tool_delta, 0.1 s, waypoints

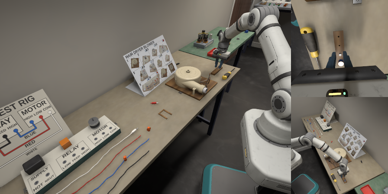R 507 658 1099, 0 100 0, -71 0 70, 22. Base. Camera 701, -5 64 77, 100 8 0

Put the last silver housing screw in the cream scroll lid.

R499500506500500500500 B500500499
